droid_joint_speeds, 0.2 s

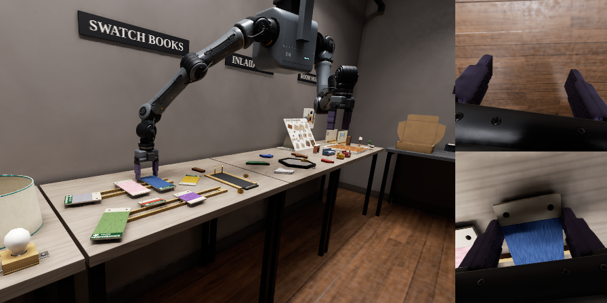R joints -14 58 -114 32 36 16 104, -117 -695 24, 0 0 -100, -22 98 0, 76. L joints 13 -6 -43 100 11 -115 34, 390 -45 308, 0 0 -100, 0 100 0, 94. Torso joints 652. Base. Camera 991 -999 382, -81 55 -20, 55 83 6

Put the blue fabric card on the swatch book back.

[0.00, 0.00, 0.00, 0.00, 0.00, 0.00, 0.00, 0.32, 0.00, 0.00, 0.00, 0.00, 0.00, 0.00, 0.00, 0.00, 0.000, 0.000, 0.000, 0.00]
